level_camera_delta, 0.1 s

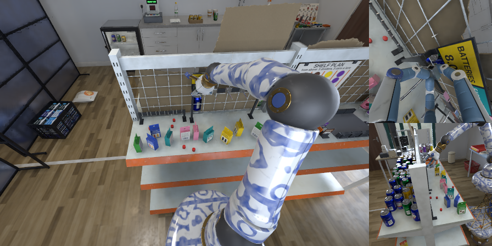R 81 453 659, -13 74 66, 80 -32 51, 10, tips 0 -11 132, 14 9 149, -10 4 132. Base. Camera 682, 0 73 68, 100 0 0

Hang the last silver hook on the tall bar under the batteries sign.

R500508501504500501490t500500501i493495497m501502501 B500500500
